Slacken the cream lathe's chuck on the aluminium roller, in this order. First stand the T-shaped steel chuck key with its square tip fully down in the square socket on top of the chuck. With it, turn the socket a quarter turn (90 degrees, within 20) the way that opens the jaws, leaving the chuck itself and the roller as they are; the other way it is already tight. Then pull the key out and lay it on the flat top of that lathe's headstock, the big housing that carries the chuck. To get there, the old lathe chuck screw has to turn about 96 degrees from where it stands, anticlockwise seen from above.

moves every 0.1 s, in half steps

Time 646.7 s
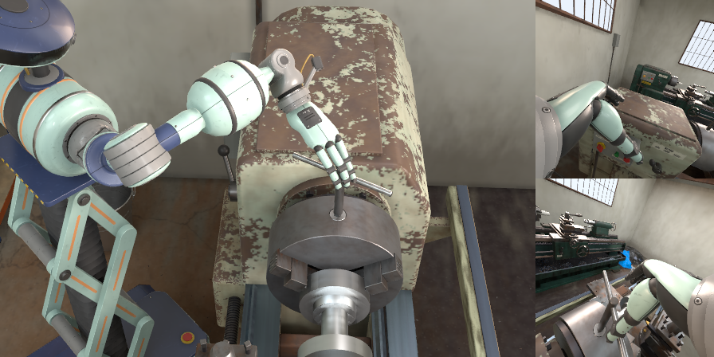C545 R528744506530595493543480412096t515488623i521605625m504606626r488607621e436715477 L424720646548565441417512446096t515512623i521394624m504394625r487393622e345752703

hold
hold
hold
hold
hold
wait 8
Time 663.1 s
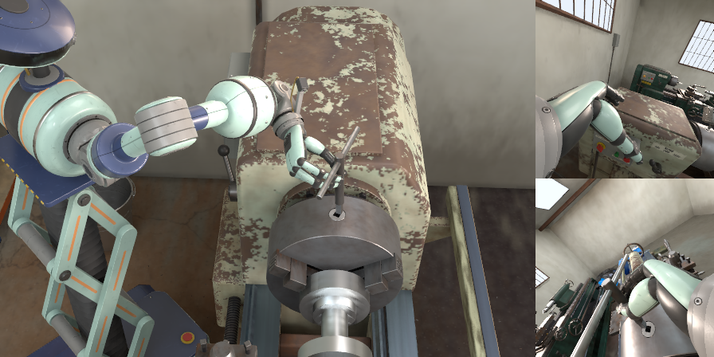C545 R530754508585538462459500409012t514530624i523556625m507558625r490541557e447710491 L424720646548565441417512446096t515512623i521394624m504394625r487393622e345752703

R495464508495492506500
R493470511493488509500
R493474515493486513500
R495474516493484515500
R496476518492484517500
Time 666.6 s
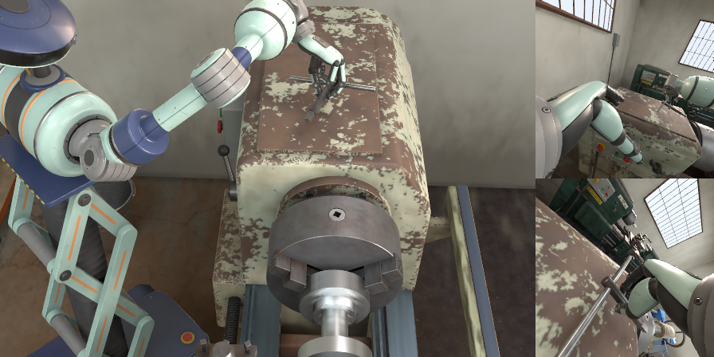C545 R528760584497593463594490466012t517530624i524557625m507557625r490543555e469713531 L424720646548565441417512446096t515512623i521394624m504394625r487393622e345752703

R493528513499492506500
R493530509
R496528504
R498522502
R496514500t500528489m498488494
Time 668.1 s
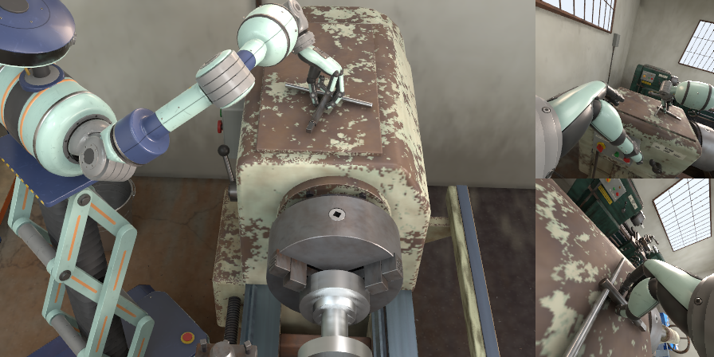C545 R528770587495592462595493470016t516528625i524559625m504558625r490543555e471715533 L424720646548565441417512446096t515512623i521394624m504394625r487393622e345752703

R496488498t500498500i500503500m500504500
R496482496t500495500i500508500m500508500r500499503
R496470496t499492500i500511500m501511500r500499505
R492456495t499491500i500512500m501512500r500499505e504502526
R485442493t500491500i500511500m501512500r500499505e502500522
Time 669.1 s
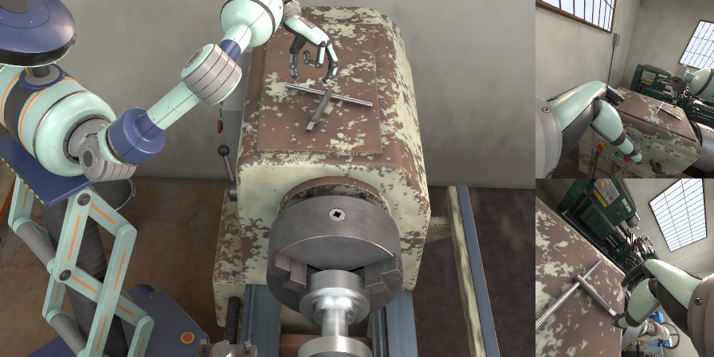C545 R518746582495592462595493470060t515509624i524584625m506584625r490540566e464708527 L424720646548565441417512446096t515512623i521394624m504394625r487393622e345752703

R436460474500500500500
R446472477
R467484485
R487496493
hold
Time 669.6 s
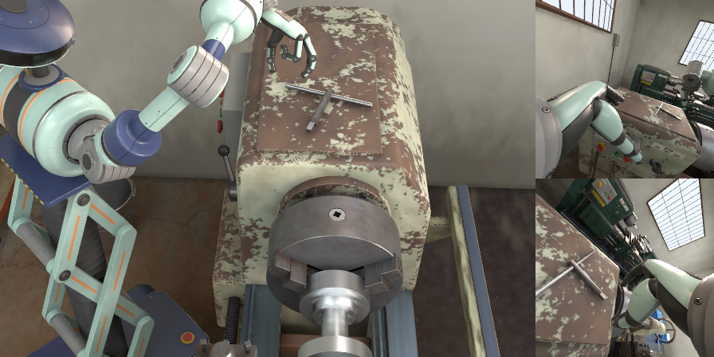C545 R507740578496592462595492470060t515509624i524584625m506584625r490540566e460705521 L423720646548565441417512446096t515512623i521394624m504394625r487393622e345752703

hold
hold
hold
hold
R496498498
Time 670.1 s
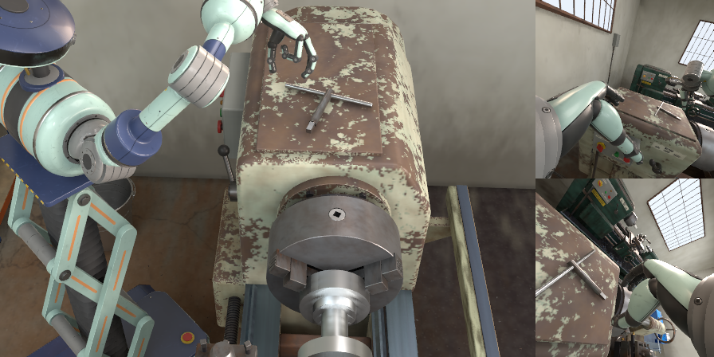C545 R507740578495592462595493470060t515509624i524584625m506584625r490540566e460705521 L424720646548565441417512446096t515512623i521394624m504394625r487393622e345752703

hold
hold
hold
hold
hold
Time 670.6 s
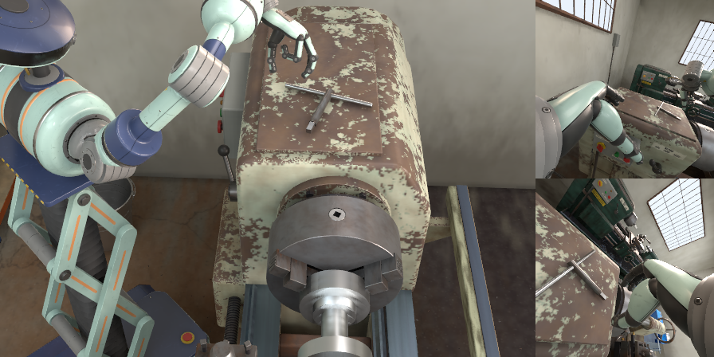C545 R507740578495592462595493470060t515509624i524584625m506584625r490540566e460705521 L424720646548565441417512446096t515512623i521394624m504394625r487393622e345752703

hold
hold
hold
hold
hold
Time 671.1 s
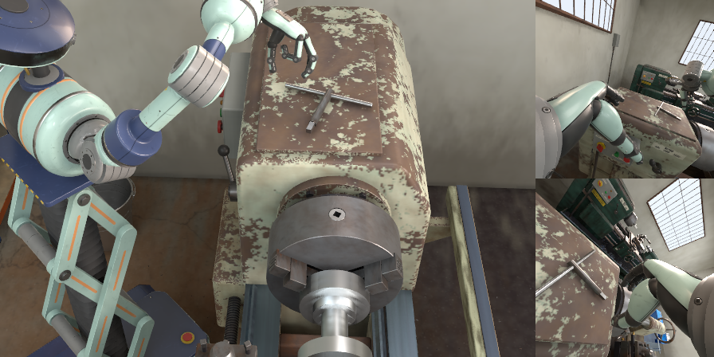C545 R507740578495592462595493470060t515509624i524584625m506584625r490540566e460705521 L424720646548565441417512446096t515512623i521394624m504394625r487393622e345752703

done
